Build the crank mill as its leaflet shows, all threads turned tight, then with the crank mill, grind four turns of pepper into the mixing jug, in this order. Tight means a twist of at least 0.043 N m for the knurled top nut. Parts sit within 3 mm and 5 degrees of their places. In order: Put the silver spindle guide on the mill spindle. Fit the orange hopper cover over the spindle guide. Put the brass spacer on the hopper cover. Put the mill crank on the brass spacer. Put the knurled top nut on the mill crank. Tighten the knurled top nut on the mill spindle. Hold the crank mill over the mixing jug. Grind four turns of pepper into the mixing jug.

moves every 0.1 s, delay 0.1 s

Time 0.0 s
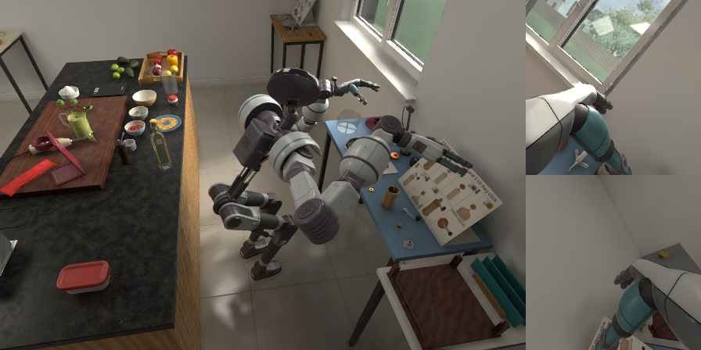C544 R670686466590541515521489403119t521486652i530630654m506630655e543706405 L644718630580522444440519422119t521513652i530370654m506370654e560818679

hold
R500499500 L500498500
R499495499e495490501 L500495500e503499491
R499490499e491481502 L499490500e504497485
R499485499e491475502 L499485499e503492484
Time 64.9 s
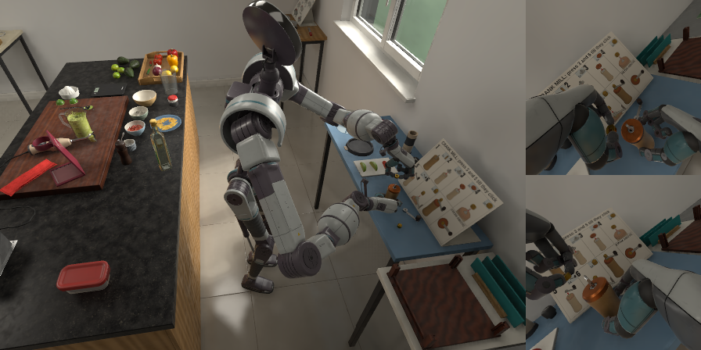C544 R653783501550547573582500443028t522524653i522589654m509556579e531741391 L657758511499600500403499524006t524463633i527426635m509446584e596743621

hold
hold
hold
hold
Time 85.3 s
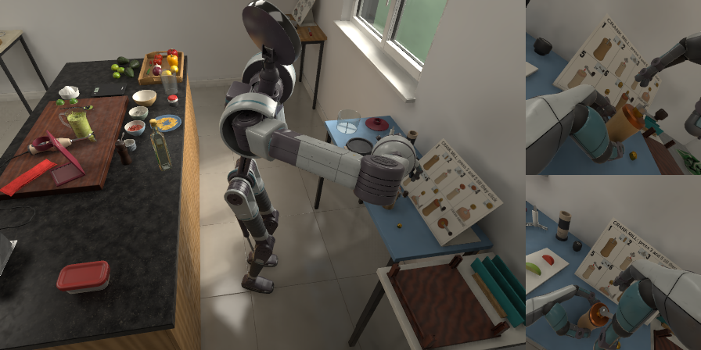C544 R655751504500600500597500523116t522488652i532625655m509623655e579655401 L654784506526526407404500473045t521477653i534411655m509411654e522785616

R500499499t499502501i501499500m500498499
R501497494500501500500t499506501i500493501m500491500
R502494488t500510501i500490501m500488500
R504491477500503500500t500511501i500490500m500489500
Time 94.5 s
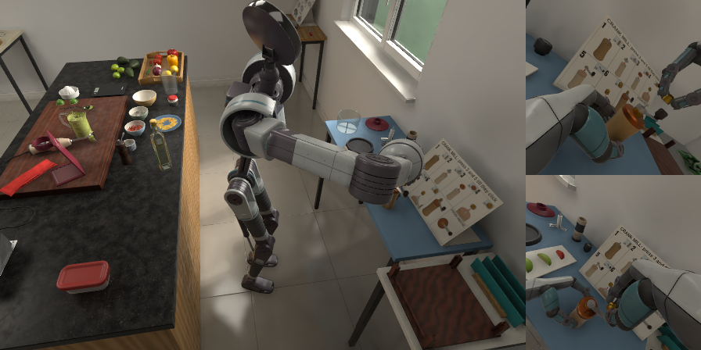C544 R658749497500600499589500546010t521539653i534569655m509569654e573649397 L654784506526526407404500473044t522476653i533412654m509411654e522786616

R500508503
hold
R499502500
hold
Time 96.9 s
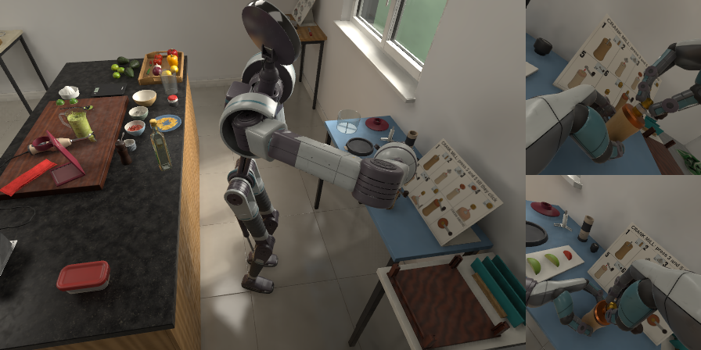C544 R655757505500600500590500543009t521539653i534569654m509569654e578657400 L654784506526526407404500473044t522476653i533412655m509411654e522785616

R501501499499544500500e518514518
R501500499499551499500e525512529
R501500500499555499500e530511539
R501500500498557499500
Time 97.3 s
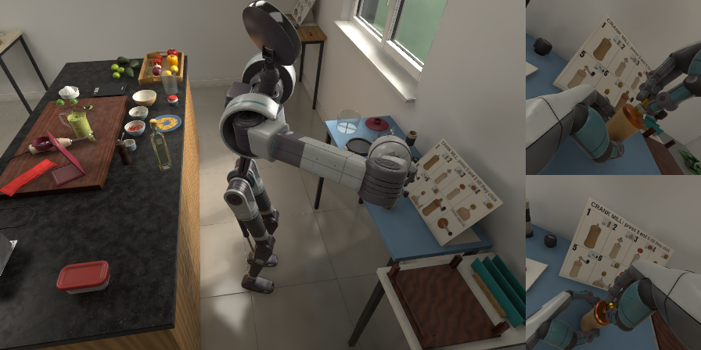C544 R655757504500600502598501479008t521539653i534568654m509569654e585662407 L654784506526526407404500473044t522476653i533412655m509411654e522786616

R500500500498557500500e530515548
R499500500497556500500
R500500500497556500500e524514547 Lt502465491
R499501500498556501500e523493549
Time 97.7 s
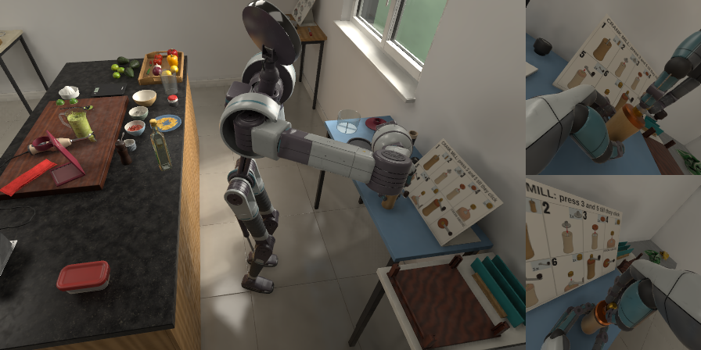C544 R655757504500600502551501414008t520539653i534568654m509569654e596669424 L654784506526526407404500473044t522476653i533412655m509411654e522786616

R500499500498546501500e518477543
R500498500498525501500
R500498499498508501500
hold
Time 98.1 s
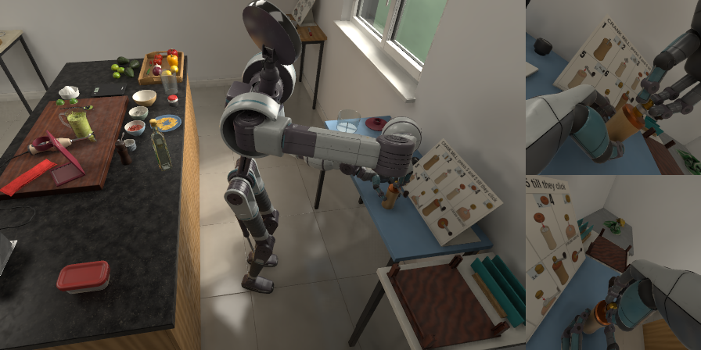C544 R654757504500600501501501400008t520540653i534568654m509569654e602665439 L655784506526526407404500473044t522477653i533412654m509411654e522786616

Rt503516496
Rt501509498i499496499m500496498
R500499501500498500500t500501500i500499500m500499500
R500499500500496500500t500499500i500501500m500501500
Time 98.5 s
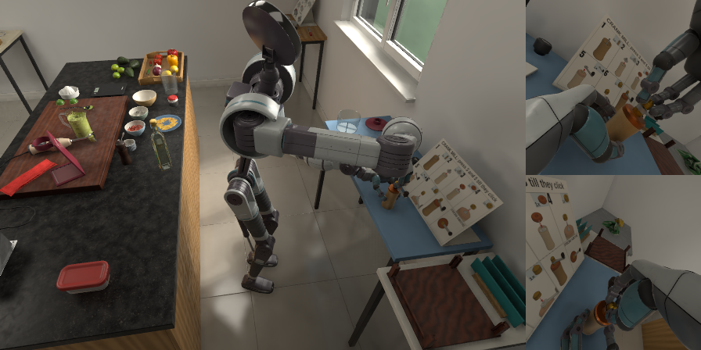C544 R654757504500600500501500400009t520539653i534569654m509569655e602666439 L654784506526526407404500473044t522477653i533412654m509411654e522786616

R500499499500495500500
R500499500500486500500t500500499i500501499m500501499e497489494
R501499500500466500500t500500499i500501500m500501500
R501499500501450500500t500497499i500504500m500505500e486477472
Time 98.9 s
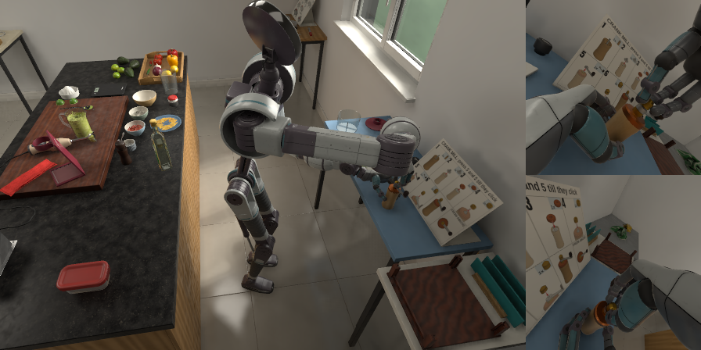C544 R655757504500600500518500402013t520537653i535570654m509571654e602664438 L655784506526526407404500473044t522477653i533412654m509411654e522786616

R499500500501445500500t500493500i500511501m500512500
R499500499501444500500t501493500e477481458
R499501500502443500500t501496501m500507500e473484455
R500500500502443500500t501501501i499503500m500501500
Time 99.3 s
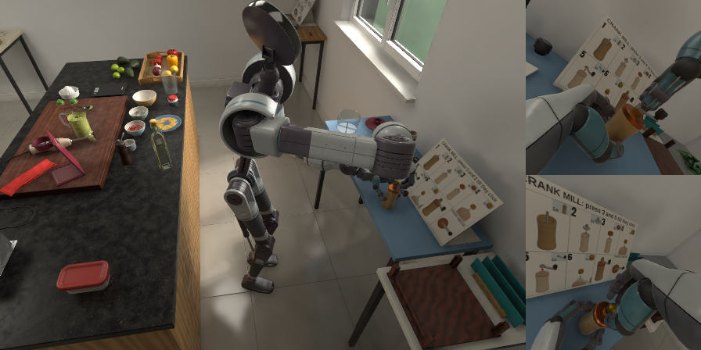C544 R655757504499600499583500445030t521530653i535580655m509582654e595655425 L654784506526526407404500474044t521477653i533412654m509411654e522786616

R499499500502444500500t500503500e469491456
R499500500502454500500t500504500
R500499500502475500500t500503500
R500500500
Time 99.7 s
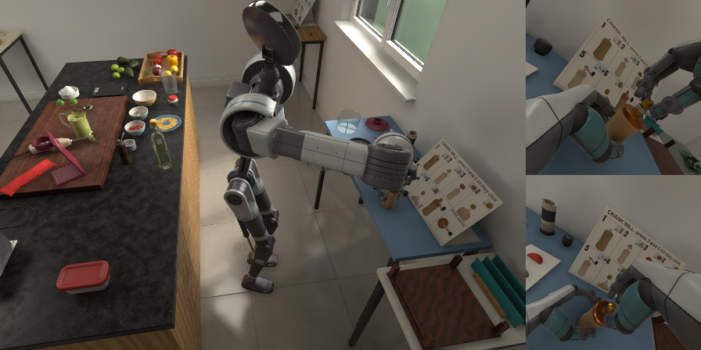C544 R655757505500600498599500513029t521533653i534582655m509582654e585650409 L654784506526526407404500474044t521477653i533412654m509411654e522786616

hold
hold
R500500500501500500500
Re496517491
